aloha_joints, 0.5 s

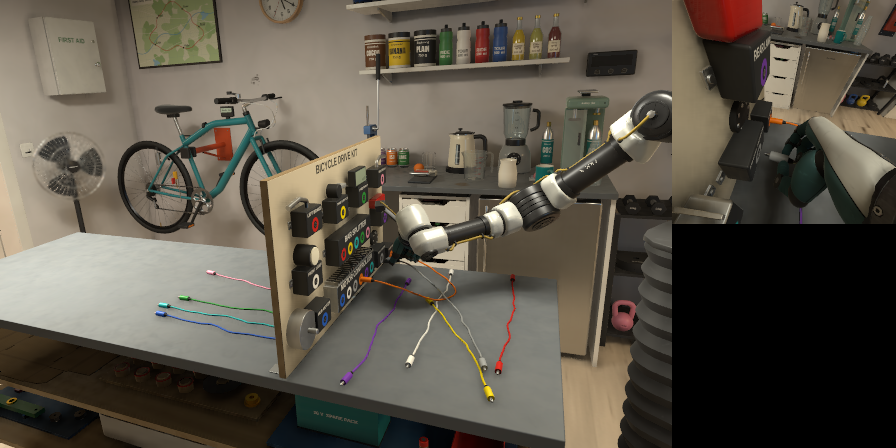R joints 10 46 68 2 -100 151, 300 -705 56, 18 -45 -88, -93 -37 0, 1, tips 17 35 106, 18 57 108, 6 45 62, -10 43 56, -22 42 51. Torso joints 412. Base. Camera 1125 264 560, -52 -80 -29, -83 56 -5
[0.176, 0.798, 1.195, 0.036, -1.744, 2.634, 0.01, 0.017, 0.035, 0.106, 0.018, 0.057, 0.108, 0.006, 0.045, 0.062, -0.010, 0.043, 0.056, -0.022, 0.042, 0.051, 0.412, 0.000, 0.000, 0.000]

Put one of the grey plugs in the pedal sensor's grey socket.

[0.195, 0.794, 1.170, 0.025, -1.738, 2.623, 0.00, 0.018, 0.040, 0.104, 0.019, 0.051, 0.105, 0.006, 0.045, 0.063, -0.010, 0.044, 0.056, -0.022, 0.042, 0.051, 0.412, 0.000, 0.000, 0.000]
